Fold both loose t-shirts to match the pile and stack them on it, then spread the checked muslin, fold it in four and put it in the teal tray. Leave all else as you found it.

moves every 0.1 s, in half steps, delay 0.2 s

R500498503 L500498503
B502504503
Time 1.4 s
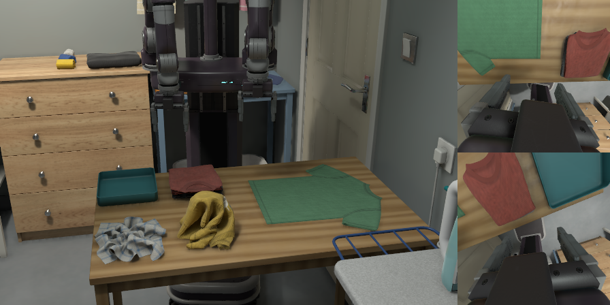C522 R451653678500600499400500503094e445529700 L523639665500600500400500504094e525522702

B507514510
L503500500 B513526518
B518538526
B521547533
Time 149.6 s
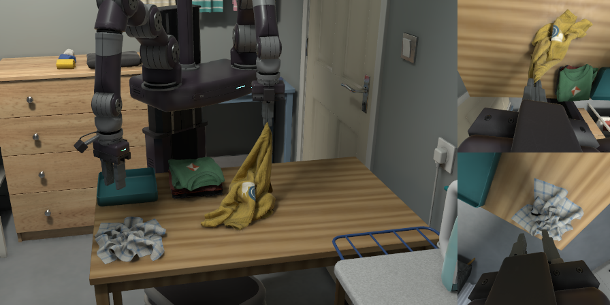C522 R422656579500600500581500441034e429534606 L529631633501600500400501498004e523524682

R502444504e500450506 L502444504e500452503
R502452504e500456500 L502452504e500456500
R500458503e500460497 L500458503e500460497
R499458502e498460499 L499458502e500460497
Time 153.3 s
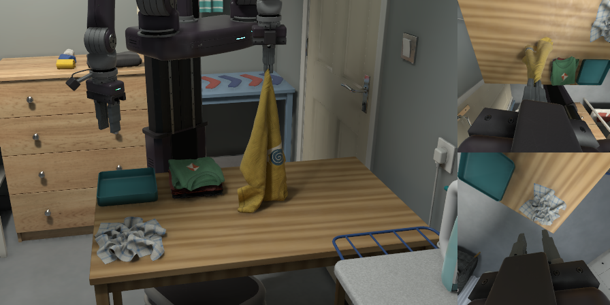C522 R422616579500600500581500441034e428494606 L529591633501600500400501498004e523484681

R534500521499514502500 L509478502499492502500
R542502525499518502500 L512474502500492500500
R546504529500520500500 L513472503500492500500
R551504532500520500500 L514472502500490500500
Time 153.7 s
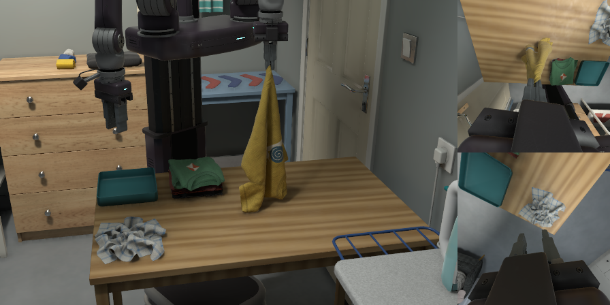C522 R427616582500600500576500435034e432493606 L530587632500600500400500495004e524482683

R553504534498522499500 L516472503502490501500
R554506535498522499500 L519474503500490500500
R554506535500522500500 L519478503500488500500
R553506537500522500500 L520480501500488500500
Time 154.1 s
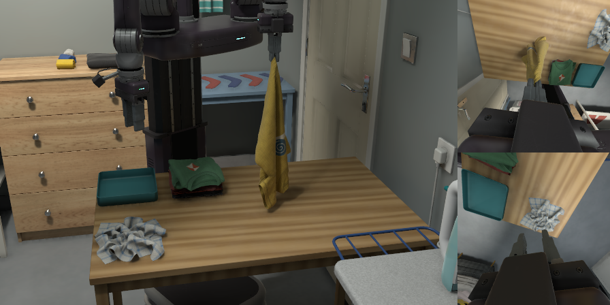C522 R439618588500600499565500424034e440492605 L533581632500600500401500488004e525480685

R553508537500522500504 L522482502500490500500
R553508537500520500500 L524482502500488500500
R550508537502518501506 L524484502500488500500
R550508537500518500500 L526486503500488500500
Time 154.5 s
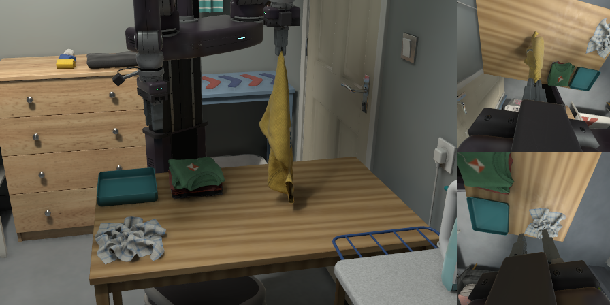C522 R451620595500600499551499414036e450493605 L538577632499600500402499479004e527479687

R550508537500516500503 L527486502500488500500
R549510538500516500500 L529486503500488500500
R547512537500518500500 L530488504498488499500
R546510536501516498500 L530490504498488499500
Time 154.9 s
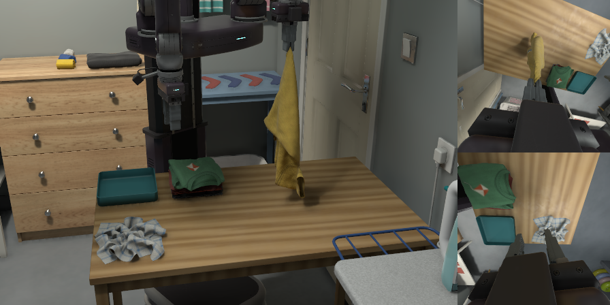C522 R462622603499600500538500408045e462495607 L544574632499600500405499470004e529478687

R544510534500514497505 L530492502500488500500
R538510532498514499500 L527494502501490498500
R531508529500512500500 L522494502501492498500
R522506521501508498500 L516496503500494500500
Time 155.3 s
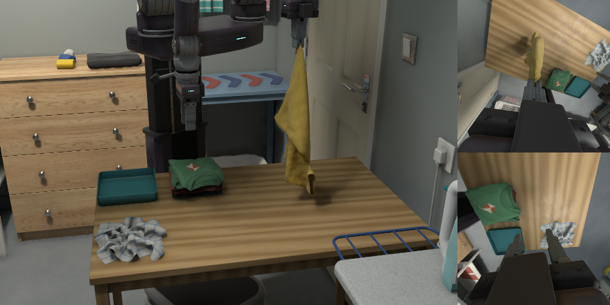C522 R473625611499600499526500404050e474498610 L551572632499600500408499461004e532478688

R514504514501506498500 L510498503498496499500
R506500508 L503498503498498499500
Re438506602 L500498503
Re434506601
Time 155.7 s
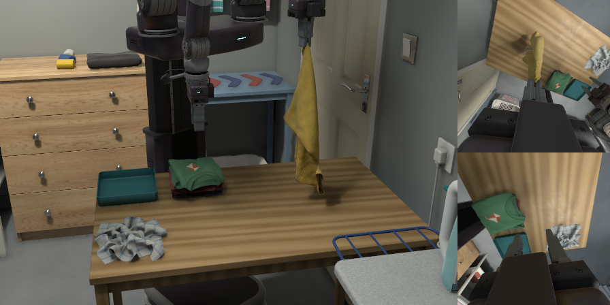C522 R479627615499600500519500402050e480500612 L555572632500600500410500457004e534479687

Re436506601
Re436506601
Re436506601
Re436506601
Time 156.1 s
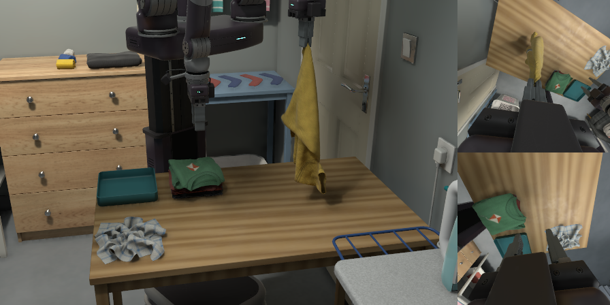C522 R479627616500600500519500402050e480500612 L555572632500600500410500457004e534479687

hold
hold
hold
hold
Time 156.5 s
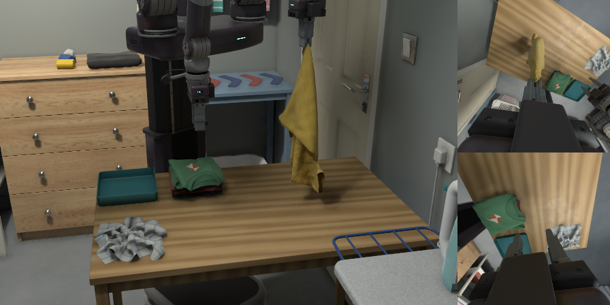C522 R479627616500600500519500402050e480500612 L555572632500600500410500457004e534479687

hold
hold
hold
hold
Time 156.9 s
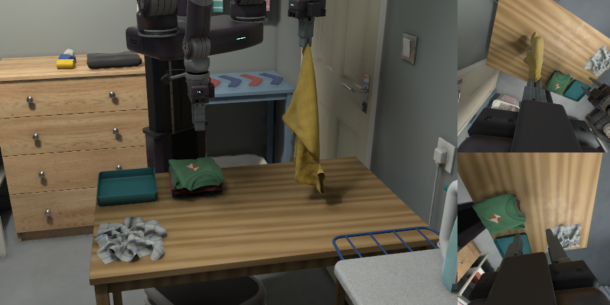C522 R479627616500600500519500402050e480500612 L555572632500600500410500457004e534479687

hold
hold
hold
hold
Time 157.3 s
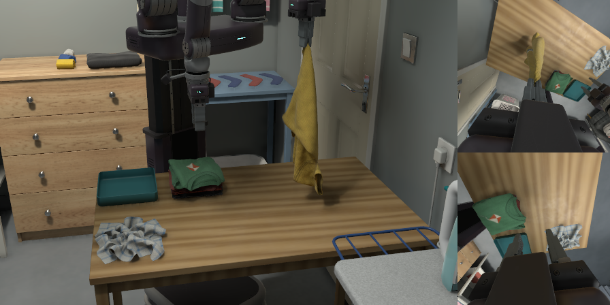C522 R479627616500600500519500402050e480500612 L555572632500600500410500457004e534479687

hold
hold
hold
hold
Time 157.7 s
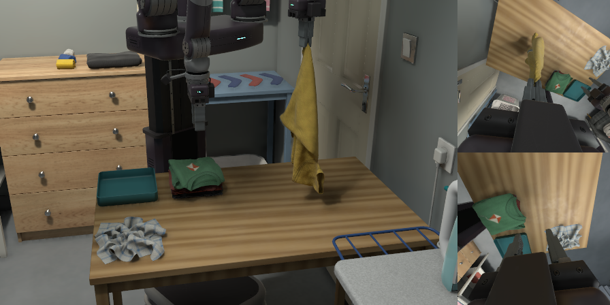C522 R479627616500600500519500402050e480500612 L555572632500600500410500457004e534479687

hold
hold
hold
hold
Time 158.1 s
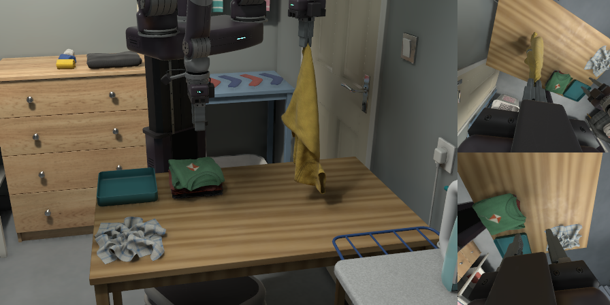C522 R479627616500600500519500402050e480500612 L555572632500600500410500457004e534479687

hold
hold
hold
hold
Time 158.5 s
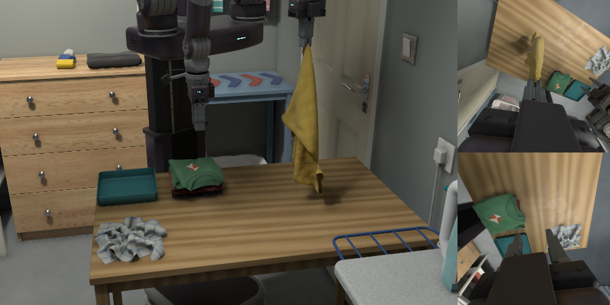C522 R479627616500600500519500402050e480500612 L555572632500600500410500457004e534479687

hold
hold
hold
hold
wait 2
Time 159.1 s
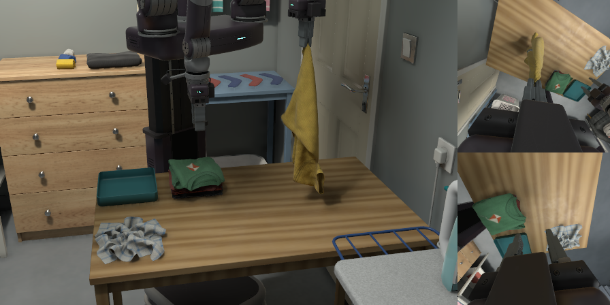C522 R479627616500600500519500402050e480500612 L555572632500600500410500457004e534479687

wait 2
R500498503
R506498505497502497500
R512496507497506495503
R519492511495510491500
R527488515493512486500
R534488518494516482500
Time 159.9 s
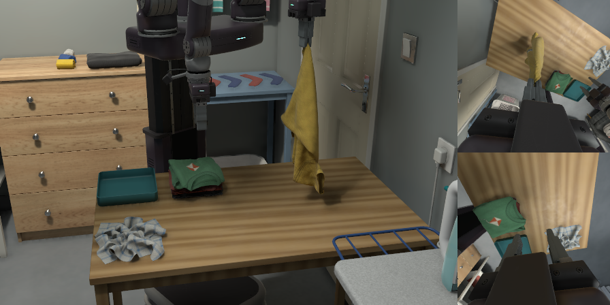C522 R481626616503600498516498401053e481500613 L555572632500600500410500457004e534479687

R540488521493518481504
R542486522491518479500
R544486522491520479500
R547488521491520479500
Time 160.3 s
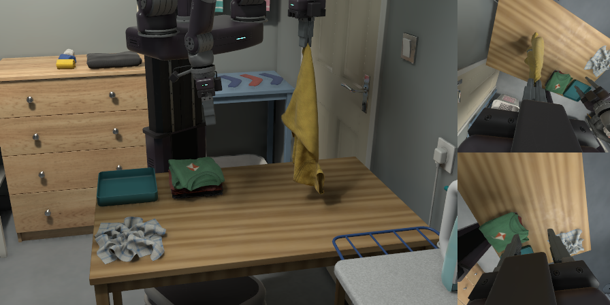C522 R489624620515598491503490400057e485499617 L555572632500600500410500457004e534479687

R548490524492520478503
R549492526494518476500
R551492527495514475500
R554492529498510472500
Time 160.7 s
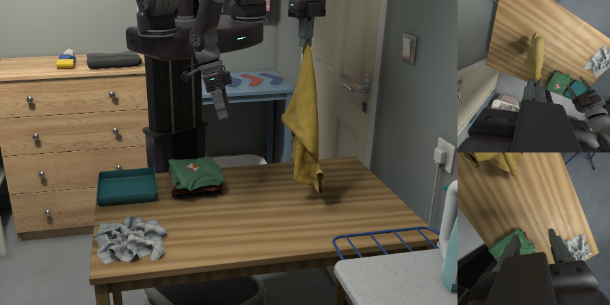C522 R500622625528594481485485402060e492499625 L555572632500600500410500457004e534479687

R555494531502506470500
R556494529503504469500
R556492529500506469500
R558492530502506470500
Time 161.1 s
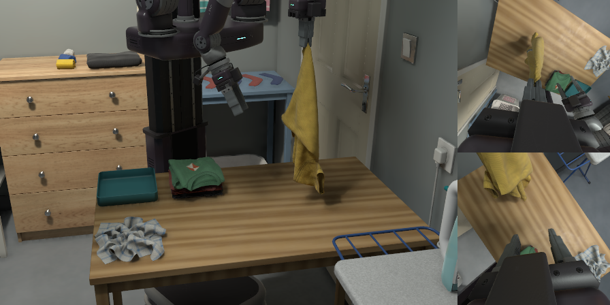C522 R512620631546586478475489404060e500504633 L555572632500600500410500457004e534479687

R557494532503504471500
R549494528501504474500
R543494523500504479500
R531496519500502484500
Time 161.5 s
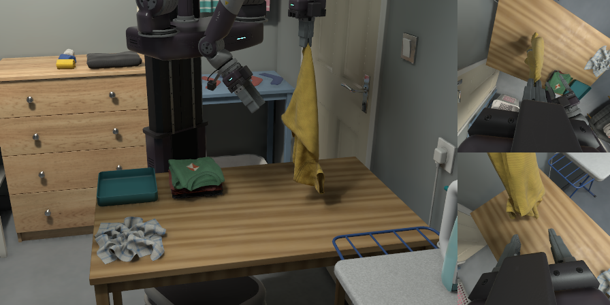C522 R525619637563574476469496405060e507510642 L555572632500600500410500457004e534479687

R521498512502502488500
R508498506501500493500
R500498503
hold
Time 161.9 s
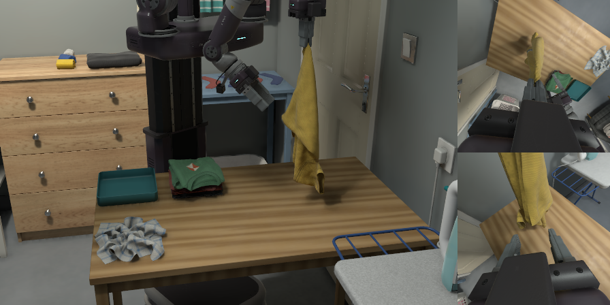C522 R532618641570567475467500406060e511514649 L555572632500600500410500457004e534479687

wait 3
R497498500
R496498499
hold
hold
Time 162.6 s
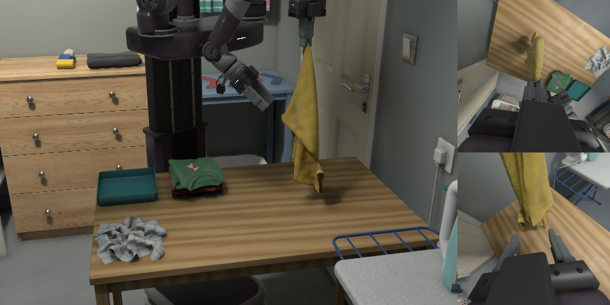C522 R532618641571567476468500405060e511515649 L555572632500600500410500457004e534479687

hold
R508504499500500500495
R517510496500500500484
R524516494
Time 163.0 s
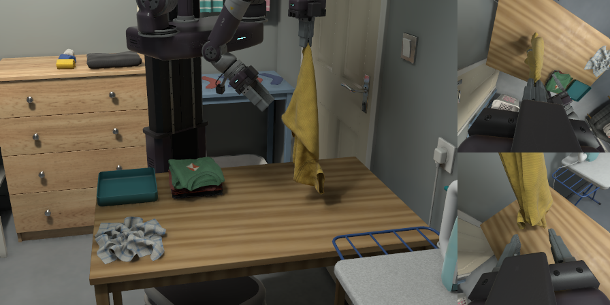C522 R532618640571567476468500405060e511515648 L555572632500600500410500457004e534479687

R531520492499502502492
R533522491
R532524493
R529524493
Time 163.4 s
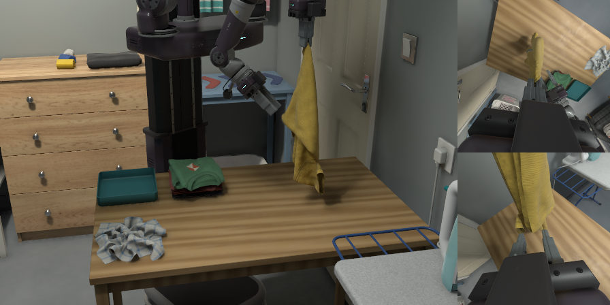C522 R538623638570567475467499406035e512517648 L555572632500600500410500457004e534479687

R526524491
R521522491
R515516494
R507506498500500500497
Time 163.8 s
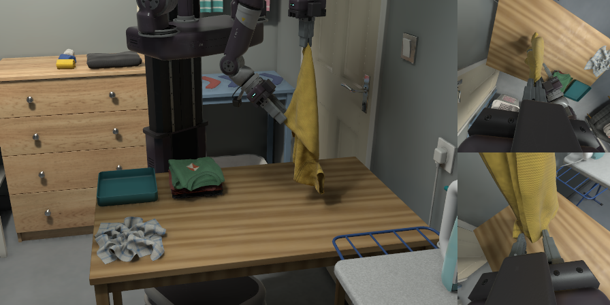C522 R545629636570567475467499406035e514521648 L555572632500600500410500457004e534479687

R499500502
hold
hold
hold
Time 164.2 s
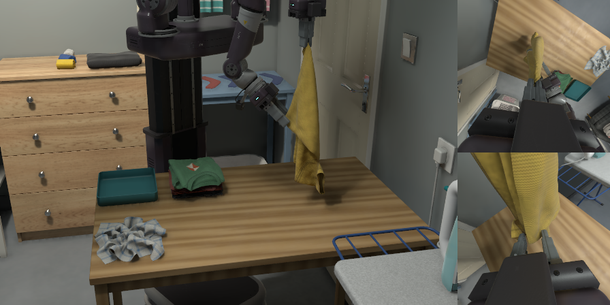C522 R546630636570567475467499406032e515523647 L555572632500600500410500457004e534479687

hold
hold
R499498502501498498489
R500498503501498498490
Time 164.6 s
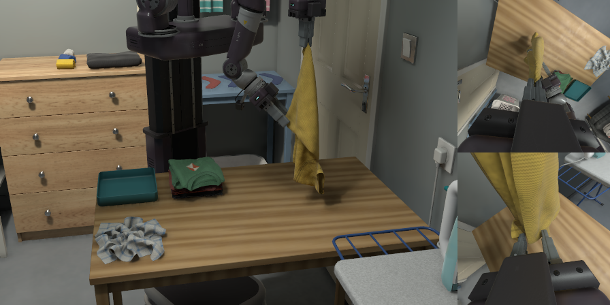C522 R546630636570567475467499406032e515523647 L555572632500600500410500457004e534479687

R499498502501498498490
R499498502500500500490
R499498502500500500494
R499498502500500500494
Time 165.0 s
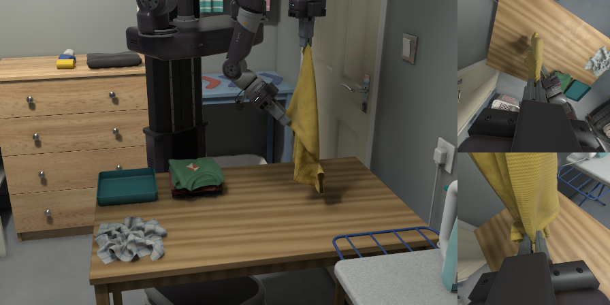C522 R547630636571567476468500405012e515524646 L555572632500600500410500457004e534479687

R497498500500500500494
hold
hold
hold
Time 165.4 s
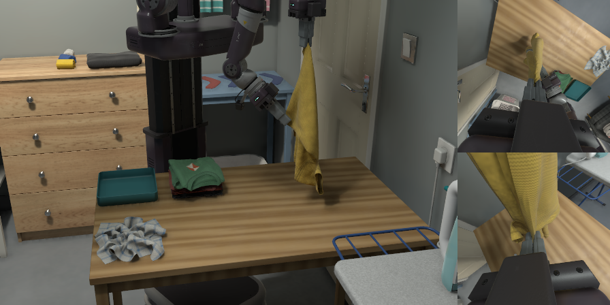C522 R547630636570567476468500405005e514523646 L555572632500600500410500457004e534479687

R499498502500500500490
hold
hold
hold
hold
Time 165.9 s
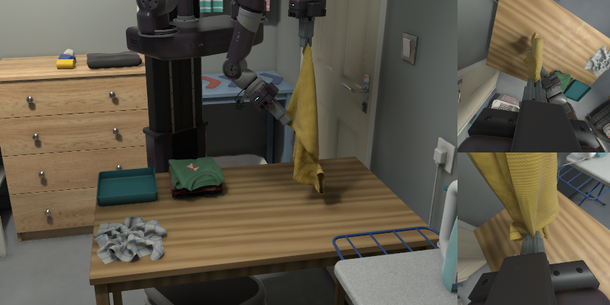C522 R547630636570567476468500405004e514523646 L555572632500600500410500457004e534479687

hold
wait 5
R494496500502500501500
R492494501503498503500
R487492500502498504500 L497500503500502500500
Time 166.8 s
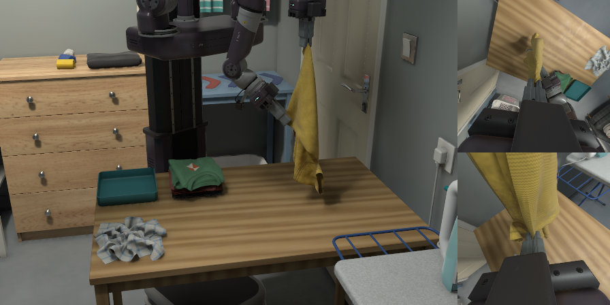C522 R547630636570567476468500405004e514523646 L555572632500600500410500457004e534479687

R484490497499500507500
R481488497499498510500 L496500505500502500500
R478488498498498512500 L496500505500504500500
R478486498497498513500 L496502505500504500500
